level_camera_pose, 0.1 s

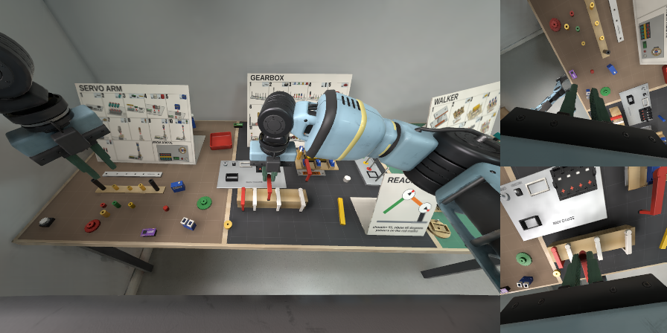R 56 394 302, 0 100 1, 100 0 -3, 13. L -328 280 238, 1 100 0, 60 -1 80, 24. Base. Head 0 49. Camera 1306, 0 76 66, 100 0 0
R514599325500600501600500497013 L418570310501600500560499580024 B500500500 E500500

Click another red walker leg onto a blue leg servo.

R520592327501600501600499497007
